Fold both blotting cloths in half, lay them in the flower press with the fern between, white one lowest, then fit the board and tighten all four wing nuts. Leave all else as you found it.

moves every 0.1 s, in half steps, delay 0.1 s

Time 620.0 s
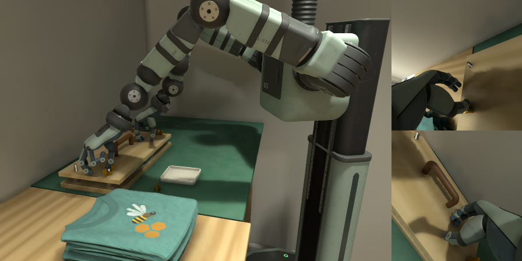C518 R458582476501600500401501515022t512520606i521557606m505553606r492534555e496486517 L441581413500600500588500547034t519481604i520434605m505435605r492466555e509485407

Rt501507499i500496499 L514504479500504500500t497511501
Rt501508499i499495499 Lt495509500
R503518503t501508499 L504502492499502498500t493507500
Rt501509499 Lt492504500
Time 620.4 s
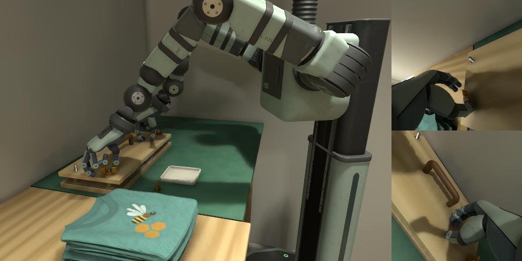C518 R459582476502600500401502514017t512523605i520552605m505552605r492534555e496486517 L442581411500600500589500546043t517490604i520434605m505434605r492466555e510484404

Rt501509499 Lt492502500
Rt501510498 Lt493500500
Lt494498500
Rt502510498 Lt495497500
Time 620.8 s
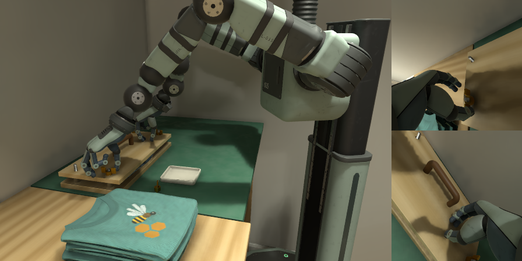C518 R459582476502600500401502514015t512524605i520552605m505552605r492534555e496486517 L442581411500600500589500546044t512491605i520434605m505434605r492466555e510484404

Rt502510498 Lt496496500
Rt502511497
Lt497496499
hold
